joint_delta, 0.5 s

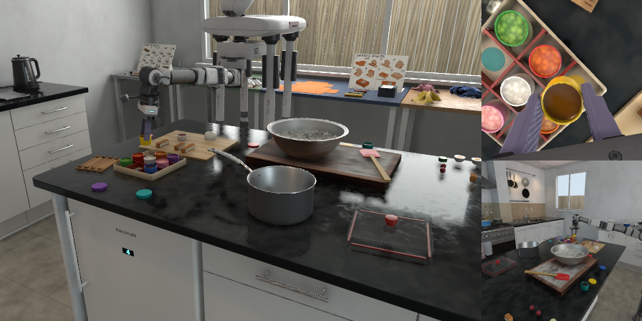R joints -22 100 93 34 78 87 22, 969 34 104, 14 -10 -98, -57 -82 0, 40. Torso joints 654. Base. Camera 2061 1053 557, -82 -45 -36, -48 87 0

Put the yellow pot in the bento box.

R500500500500500500500495 B501507499
